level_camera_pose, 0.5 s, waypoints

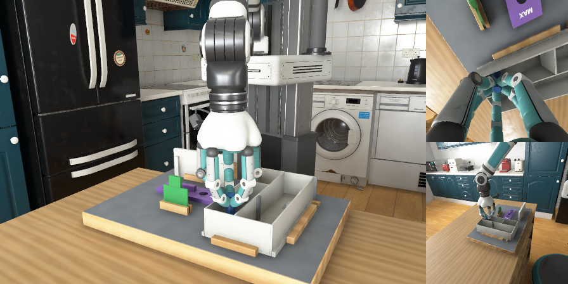R 24 232 535, 1 100 -1, 95 -1 -32, 10, tips 0 -12 144, 12 -4 144, 8 11 144, -9 11 145, -12 -3 144. Base. Camera 327, 0 25 97, 100 2 0
R506558384501600499595499468010t500500500i500500500m500500500r500500500l500500500 B500500500

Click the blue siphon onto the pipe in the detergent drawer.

R506557384501600499595499468041t500534469i458513451m473463450r527463450l543512451 B500499500
